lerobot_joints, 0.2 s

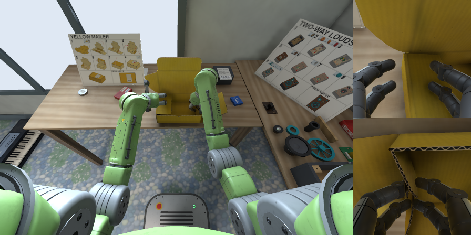R joints -11 4 52 66 49 -136 -29, 588 -112 50, 26 0 -97, -1 100 0, 0, tips 18 -4 144, 18 11 146, -18 6 146, -18 -8 146. L joints -7 -40 92 59 29 -72 110, 608 103 101, 73 -22 -64, -16 -98 14, 49, tips 18 33 147, 18 -32 146, -18 -33 147, -18 34 147. Torso joints 608. Base. Head 0 55. Camera 104 0 644, 57 0 -82, 0 -100 0
{"right_j1.pos": -10.9, "right_j2.pos": 4.1, "right_j3.pos": 51.8, "right_j4.pos": 66.1, "right_j5.pos": 48.5, "right_j6.pos": -136.4, "right_j7.pos": -29.3, "right_grip.pos": 0, "right_thumb_x.pos": 18.1, "right_thumb_y.pos": -3.6, "right_thumb_z.pos": 143.7, "right_index_x.pos": 18.4, "right_index_y.pos": 11.0, "right_index_z.pos": 145.6, "right_middle_x.pos": -18.4, "right_middle_y.pos": 6.0, "right_middle_z.pos": 145.7, "right_ring_x.pos": -18.4, "right_ring_y.pos": -7.8, "right_ring_z.pos": 146.0, "left_j1.pos": -6.6, "left_j2.pos": -40.1, "left_j3.pos": 92.0, "left_j4.pos": 58.8, "left_j5.pos": 28.7, "left_j6.pos": -72.3, "left_j7.pos": 110.4, "left_grip.pos": 39, "left_thumb_x.pos": 18.2, "left_thumb_y.pos": 32.9, "left_thumb_z.pos": 146.6, "left_index_x.pos": 18.4, "left_index_y.pos": -32.4, "left_index_z.pos": 146.4, "left_middle_x.pos": -18.4, "left_middle_y.pos": -32.6, "left_middle_z.pos": 146.7, "left_ring_x.pos": -18.4, "left_ring_y.pos": 33.6, "left_ring_z.pos": 146.7, "t1.pos": 607.9, "forward.pos": 0.0, "left.pos": 0.0, "turn_left.pos": 0.0, "pan.pos": 0.1, "tilt.pos": 55.1}

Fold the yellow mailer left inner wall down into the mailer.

{"right_j1.pos": -11.0, "right_j2.pos": 3.6, "right_j3.pos": 52.5, "right_j4.pos": 65.0, "right_j5.pos": 47.5, "right_j6.pos": -134.9, "right_j7.pos": -30.3, "right_grip.pos": 0, "right_thumb_x.pos": 18.4, "right_thumb_y.pos": 5.9, "right_thumb_z.pos": 138.6, "right_index_x.pos": 18.4, "right_index_y.pos": 2.6, "right_index_z.pos": 142.7, "right_middle_x.pos": -18.4, "right_middle_y.pos": -10.1, "right_middle_z.pos": 137.4, "right_ring_x.pos": -18.4, "right_ring_y.pos": 9.7, "right_ring_z.pos": 137.6, "left_j1.pos": -8.5, "left_j2.pos": -39.1, "left_j3.pos": 89.8, "left_j4.pos": 58.4, "left_j5.pos": 23.0, "left_j6.pos": -70.1, "left_j7.pos": 113.1, "left_grip.pos": 32, "left_thumb_x.pos": 18.2, "left_thumb_y.pos": 27.7, "left_thumb_z.pos": 146.6, "left_index_x.pos": 18.4, "left_index_y.pos": -27.4, "left_index_z.pos": 146.4, "left_middle_x.pos": -18.4, "left_middle_y.pos": -27.4, "left_middle_z.pos": 146.7, "left_ring_x.pos": -18.4, "left_ring_y.pos": 28.5, "left_ring_z.pos": 146.7, "t1.pos": 610.9, "forward.pos": 0.1, "left.pos": 0.0, "turn_left.pos": 0.0, "pan.pos": 0.1, "tilt.pos": 55.1}
